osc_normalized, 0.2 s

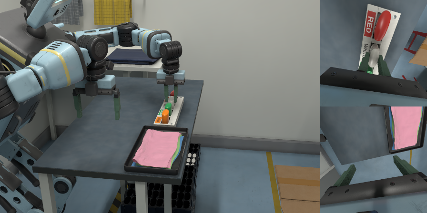R 451 -260 171, 1 1 -100, 100 0 1, 110. L 604 194 56, 0 1 -100, 100 1 0, 24. Base. Camera 843 -1302 642, -17 91 -38, 98 18 -2

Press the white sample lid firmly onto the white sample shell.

[0.000, 0.000, 0.000, 0.000, 0.000, 0.000, -1.00, 0.000, 0.001, 0.062, 0.001, -0.004, 0.002, 0.65, 0.000, 0.000, 0.000]
